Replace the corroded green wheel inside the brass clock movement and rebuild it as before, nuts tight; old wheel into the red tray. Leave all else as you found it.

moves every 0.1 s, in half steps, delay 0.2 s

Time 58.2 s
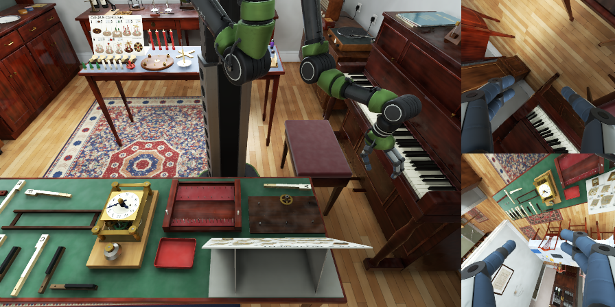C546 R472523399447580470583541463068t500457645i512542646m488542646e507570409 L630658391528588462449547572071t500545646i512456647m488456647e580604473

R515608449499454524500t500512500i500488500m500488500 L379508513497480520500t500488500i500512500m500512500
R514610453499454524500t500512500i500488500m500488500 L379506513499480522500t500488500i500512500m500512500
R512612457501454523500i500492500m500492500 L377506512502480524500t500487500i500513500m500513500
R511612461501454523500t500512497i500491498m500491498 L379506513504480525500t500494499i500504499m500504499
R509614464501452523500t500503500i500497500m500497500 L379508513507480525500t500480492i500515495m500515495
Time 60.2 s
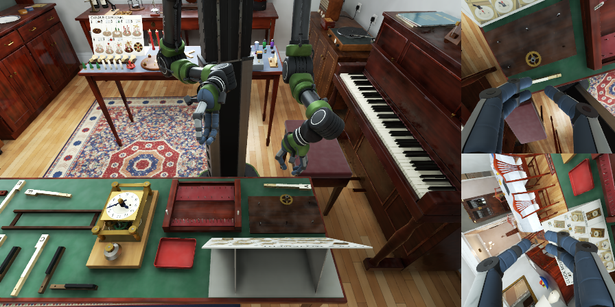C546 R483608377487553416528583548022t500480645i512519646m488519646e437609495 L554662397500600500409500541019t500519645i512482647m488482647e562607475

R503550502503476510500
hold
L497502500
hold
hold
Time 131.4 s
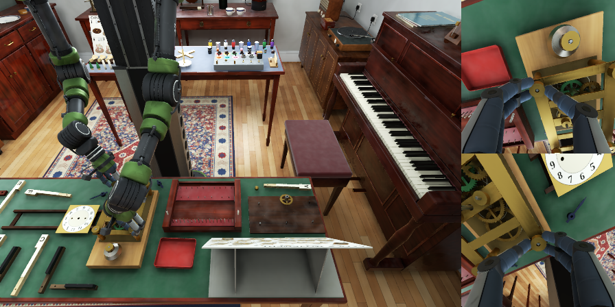C546 R388684398499600500405499530016t500482645i512515646m488514646e343614484 L418683351501600500403501525016t500517645i512485646m488484646e448600427

R500500503501358498500 L502500501496354502500
R500500503501366498500 L502500501496362502500
R500500503501382498500t500506498i500495498m500497499 L500500500496378502500t500494498i500503499m500504499
R500500503503418500500t500502500i500499500m500499500 L500500500496416502500t500498500i500501500m500501500
R500500503502456501500t500499500i500501500m500501500 Lt500501500i500499500m500499500
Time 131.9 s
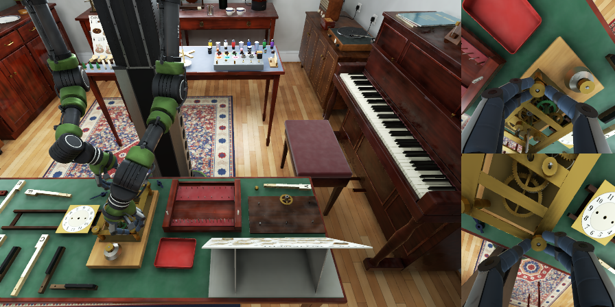C546 R388683398500600499422499438015t500482645i512515646m488514646e348614469 L418683350501600501427502432015t500518645i512485646m488485646e449608444

Rt500497500i500502500m500502500 Lt500502500i500498500m500498500
Rt500497500i500502500m500503500 Lt500503500i500497500m500497500
hold
Rt500500499i500501500 Lt500501500
Rt500501500 Li500498500
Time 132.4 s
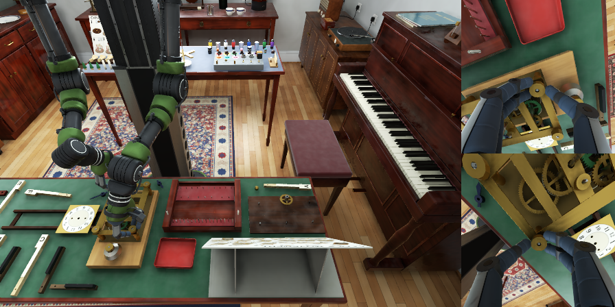C546 R388683399500600500449500414020t500480645i512517647m488517646e350613464 L418683350500600500456500410020t500520645i512483646m488482647e448609448

Li500498500m500499500
R502502501500524500500 L500502503500524500500t500501500
R502502501500562500500t500499500i500502500m500502500 L499502504501558498500m500499500
R502502501500598500500 L500502503500592500500i500499500
R500500500500624500500i500502500m500502500 L499500502500614500500
R500500500498636499500 L497500500499628502500
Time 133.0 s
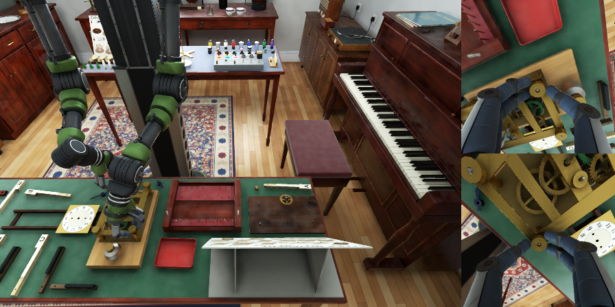C546 R388683399500600500439500420021t500480645i512518647m488518646e349613465 L418683351500600500447500415024t500521645i512480646m488480647e449609447

R502500501498642499500 L497498500499634502500
R502500501498644499500t500499501 L497498500498636503500
R502500501498644499500 L499498502499636504500
R500500500497642498500 L499498502500622503500t500495500i500504500m500505500
R500500500497634498500 L499498502500582503500
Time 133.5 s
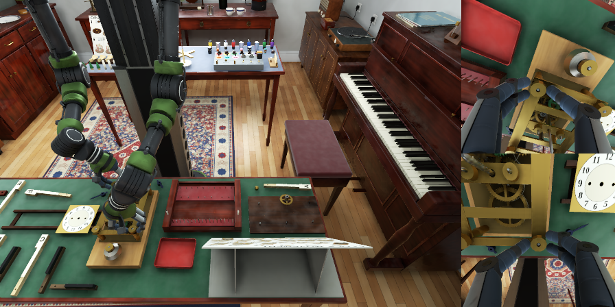C546 R388683398499600500400499499024t500479645i512520647m488520646e345614479 L418683351501600500401501483025t500522645i512479646m488480647e449605436

R502500501497622498500t500503500i500497500m500498500 Li500504500m500505500
R503498500497590498500t500506500i500495500m500495500 Lt500495500i500505500m500505500
Ri500495500 L502502501500500500500t500498499i500501499m500502499
Rt500500499i500494500m500495500 L500502500500466500500t500493497i500505498m500506498
R502502501498504499500i500494500m500500499 L500502500501426498500t500488495i500509496m500509496
